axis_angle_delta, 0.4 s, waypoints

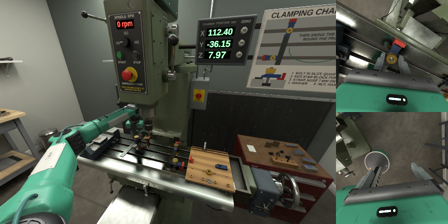R 393 -423 380, 0 0 -100, 0 -100 0, 110. L 629 625 35, 0 0 -100, 53 -85 0, 39. Base. Head 32 24. Camera 133 50 552, 77 48 -41, 53 -85 0

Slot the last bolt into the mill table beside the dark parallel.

right position: 0.0 0.0 0.0
left position: -0.1 0.1 0.0; rotation: 0.12 -0.22 -0.97 0.2
base: 0.0 0.0 0.0
